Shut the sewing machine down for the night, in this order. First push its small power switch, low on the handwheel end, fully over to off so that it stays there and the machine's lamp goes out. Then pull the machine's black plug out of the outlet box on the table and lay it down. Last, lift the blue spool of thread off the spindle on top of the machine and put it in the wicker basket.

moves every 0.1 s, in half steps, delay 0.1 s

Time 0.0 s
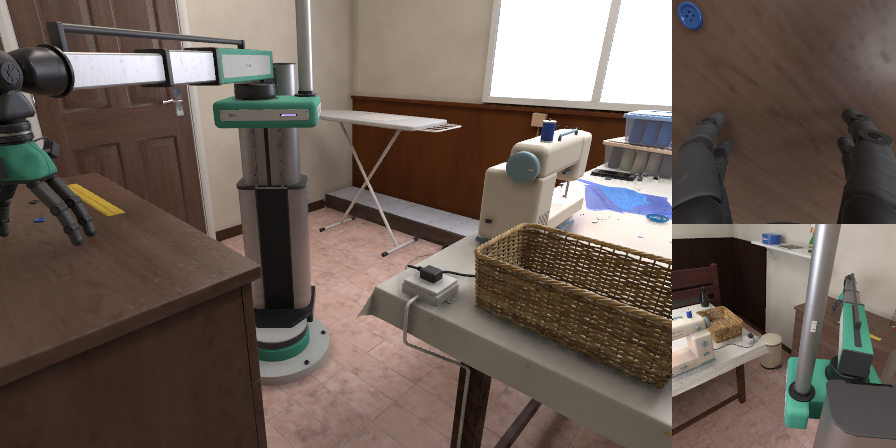C521 R377563406500600500600500498126t518426647i518574647m482574647r482426647e383502431

hold
R516500503500504500500
R541500506500510500500
R570500511500516500500
R592500515500520500500
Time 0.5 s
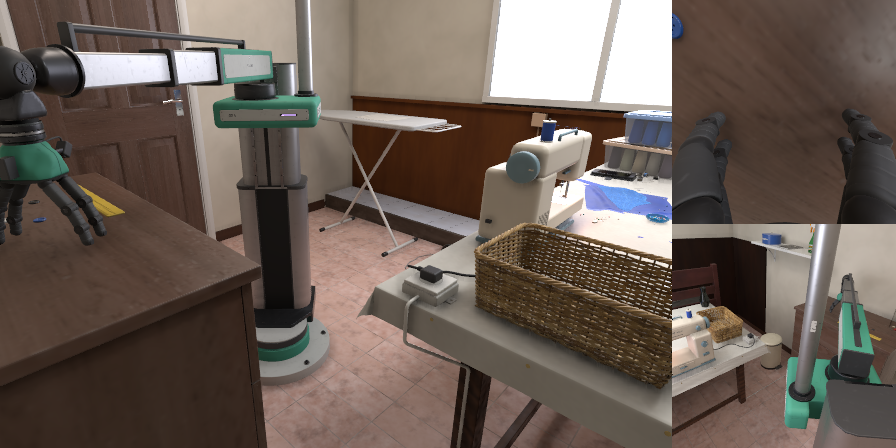C521 R384563407500600500600500493126t518426647i518574647m482574647r482426647e387502431

R603500520501522498500
R606500524501520498500
R605500526502520501500
R604500527502520501500
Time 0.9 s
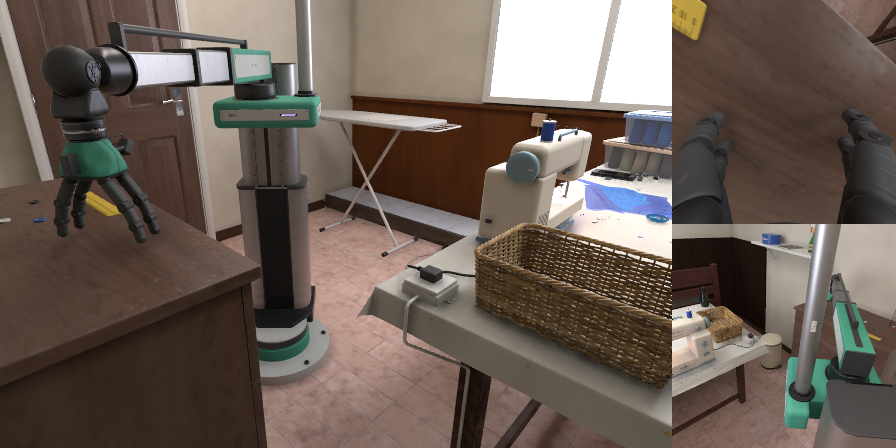C521 R406563412500600500597500477126t518426647i518574647m482574647r482426647e406502436

R603500529503518499500
R603500531503518499500
R604500534504516500500
R602500537504516500500
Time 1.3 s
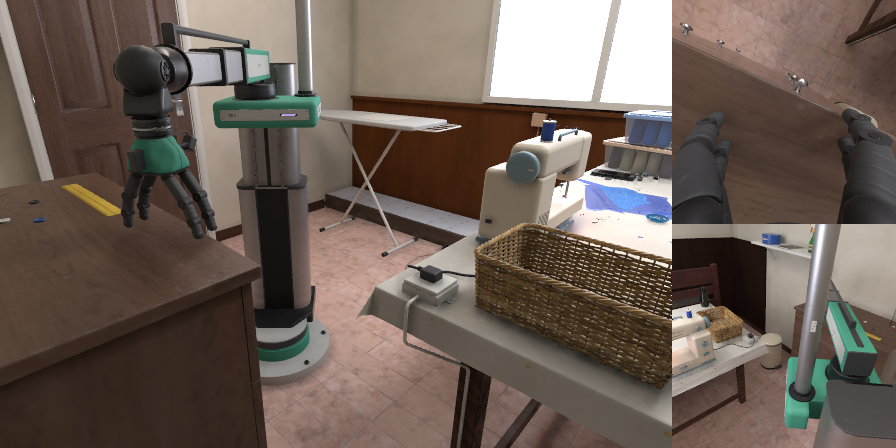C521 R430563419500600502593501463126t518426647i518574647m482574647r482426647e427502441

R602500537503516499500
R601500539503514499500
R600500541503514499500
R597500542504514497500
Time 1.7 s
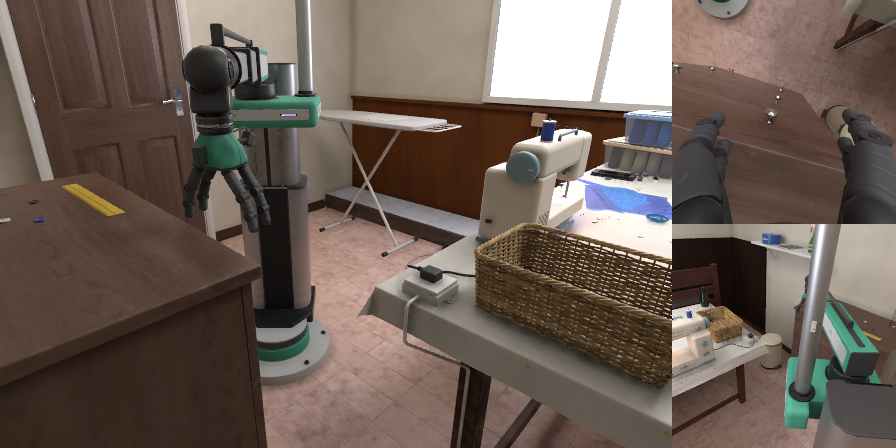C521 R452563427500600505588502453126t518426647i518574647m482574647r482426647e447502448

R597500544504512497500
R597500544504512497500
R598500546504512495500
R597500548504510495500
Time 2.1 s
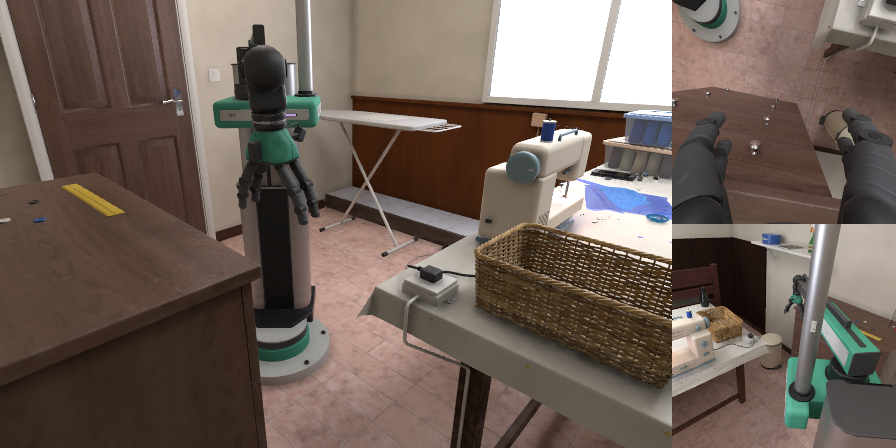C521 R474563437502600507583502444126t518426647i518574647m482574647r482426647e466502456

R594498549504510495500
R593498551505510494500
R593498551504510491500
R592498553504510491500
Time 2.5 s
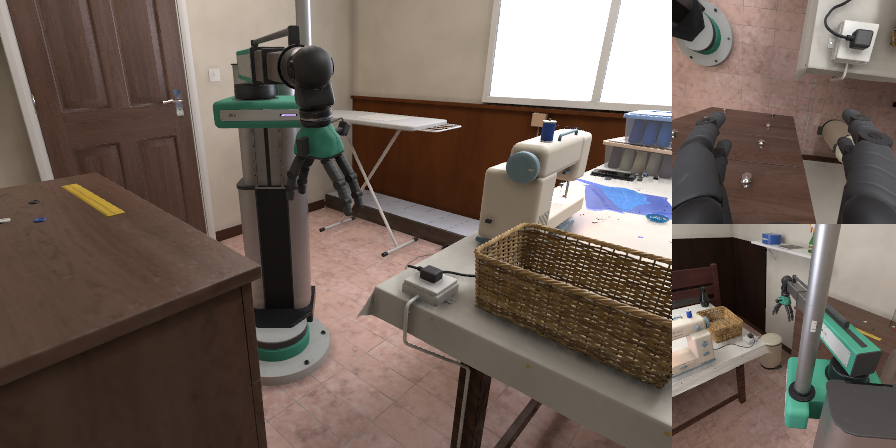C521 R496563449506599510578501438126t518426647i518574647m482574647r482426647e482502465

R591496555506508492500
R591496555507508490500
R591494556508510488500
R590494558508508488500
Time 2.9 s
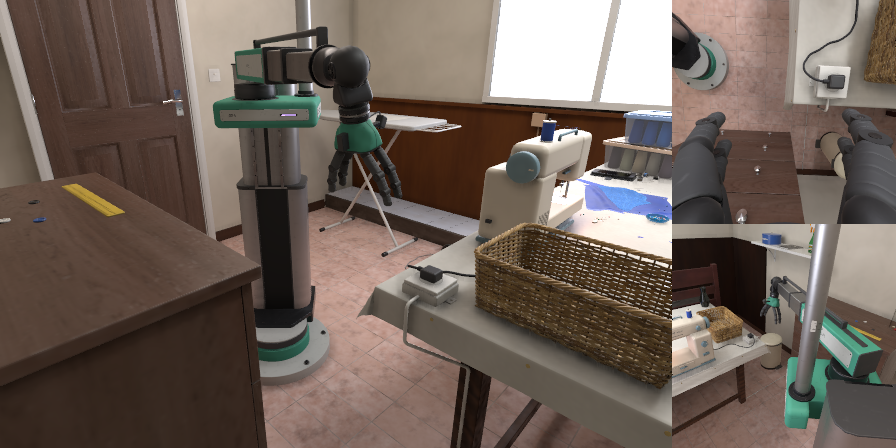C521 R517562461514598514574499432126t518426647i518574647m482574647r482426647e496502474

R587492559508508488500
R587492559509508486500
R586488561511508485500
R585488563511508485500
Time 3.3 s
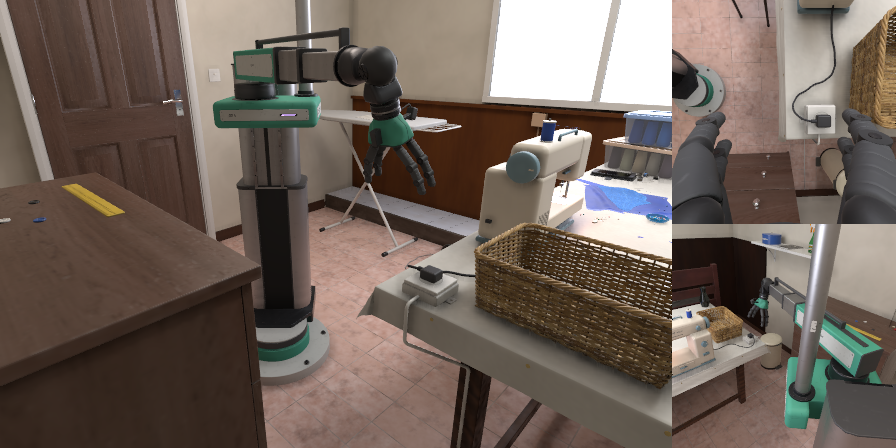C521 R537560474524595519569497428126t518426647i518574647m482574647r482426647e508502484

R584486562512508484500
R581482563513508482500
R581480563515508483500
R582478565517508484500
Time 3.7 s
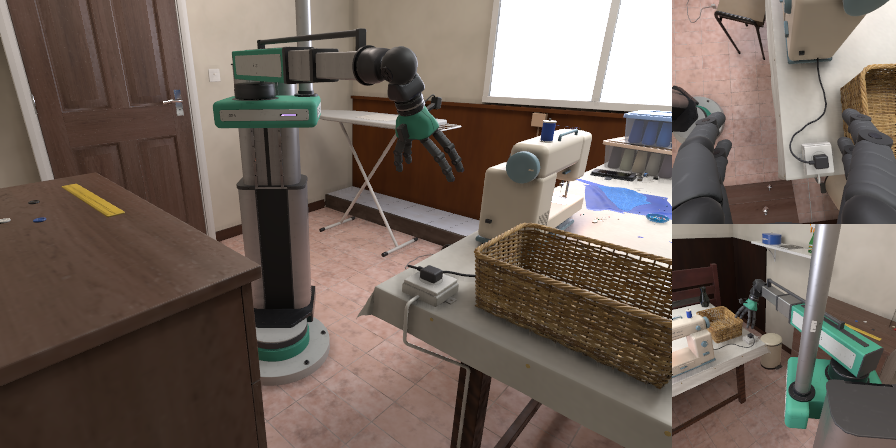C521 R556557489536590526564496423126t518426647i518574647m482574647r482426647e518502493

R579476566517508484500
R576472565518506482500
R566472558517506484500
R548478543512506488500
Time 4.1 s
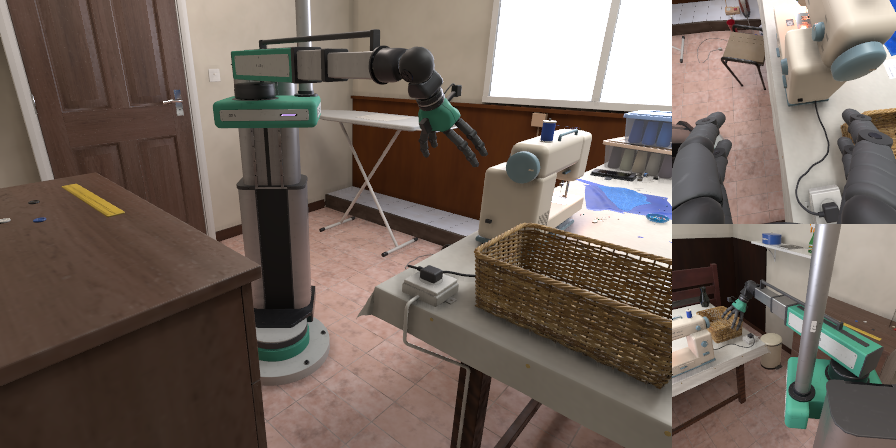C521 R573551503549580534559499419126t518426647i518574647m482574647r482426647e527502501

R531484528509504491500
R515490514
R506496505
R502498501501500498500
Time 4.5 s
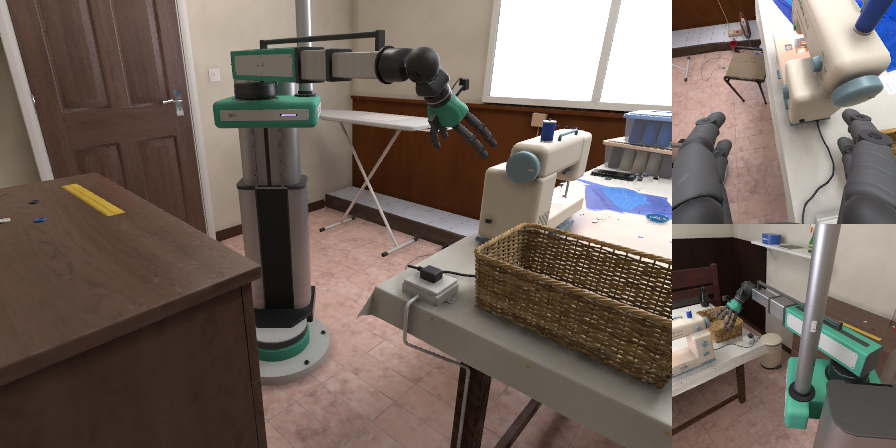C521 R580548509554576537557500418126t518426647i518574647m482574647r482426647e531502505

hold
hold
hold
R500502500
R500508500
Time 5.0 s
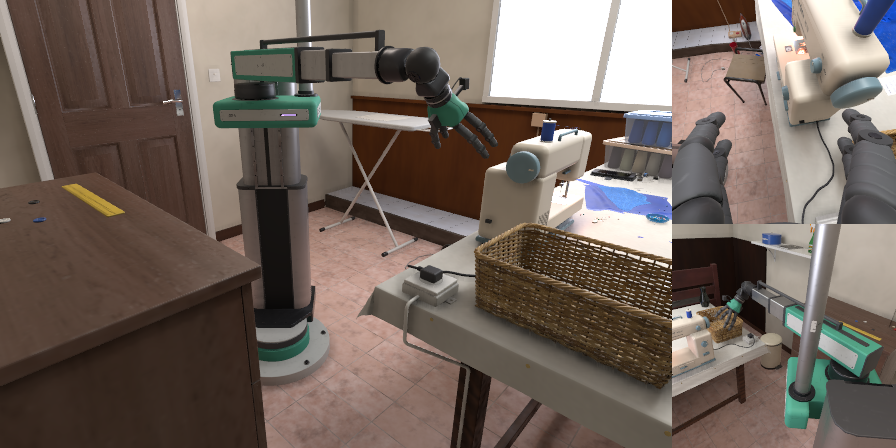C521 R580548509554575537557500418126t518426647i518574647m482574647r482426647e531502505

R500518500e500518500
R500530500e500530500
R500542500e502538501
R500552500e504544502
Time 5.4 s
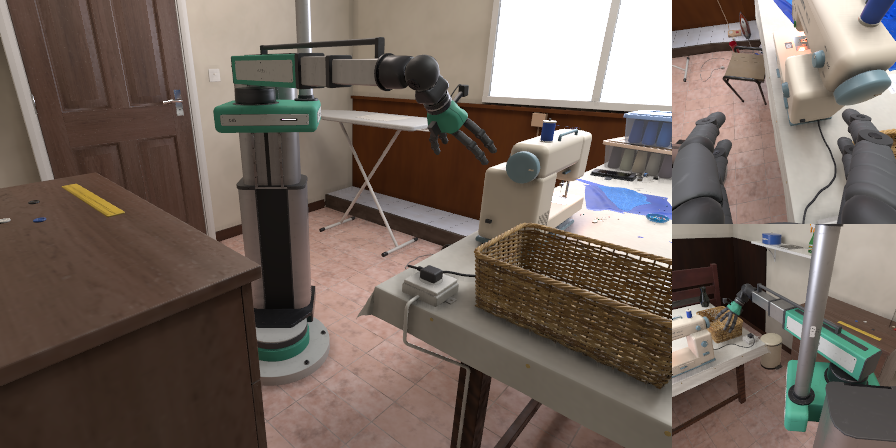C521 R580553509554575537557500418126t518426647i518574647m482574647r482426647e531506505

R500556500e505544503
R500554500e505544503
R500554500e504542502
R500552500e502542501
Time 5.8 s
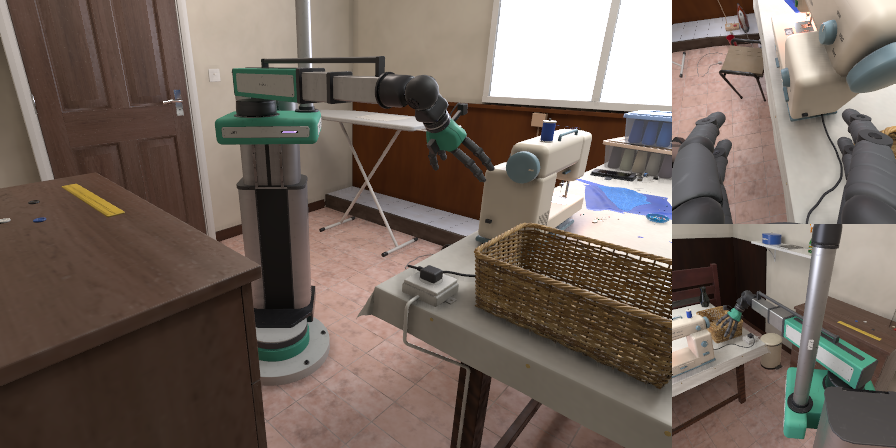C521 R580564509553577537557500418126t518426647i518574647m482574647r482426647e531516506

R500548500e500542500
R500550500e500542500
R500552500e502542501
R500552500e502542501
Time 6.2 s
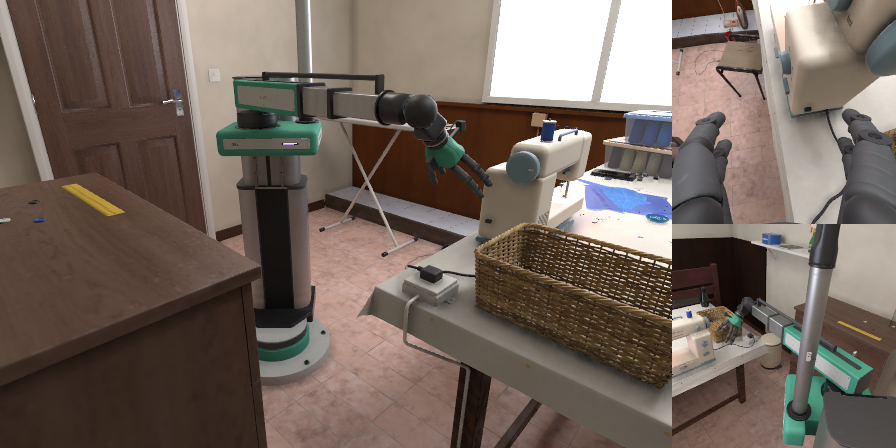C521 R580574509553577537557500418126t518426647i518574647m482574647r482426647e531526506

R500550500e502542501
R500550500e500542500
R500550500e502542501
R500548500e500542500
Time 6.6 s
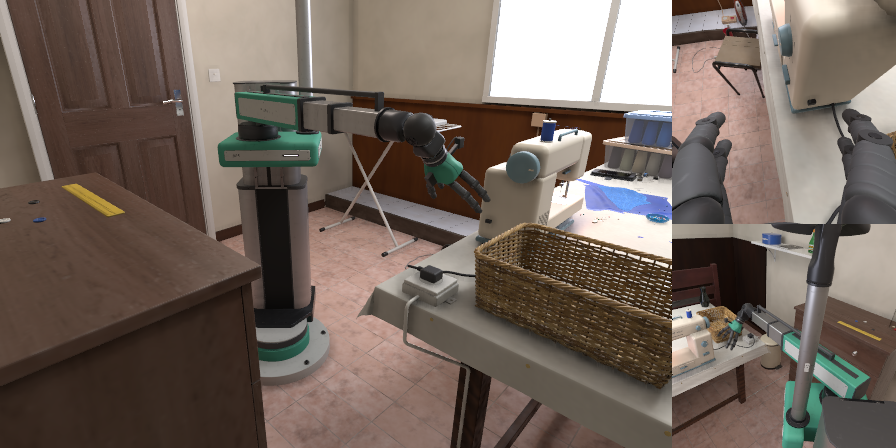C521 R580584509553577537557500418126t518426647i518574647m482574647r482426647e531536506

R500538500e497542496
R500524500e497530496
R500510500
hold
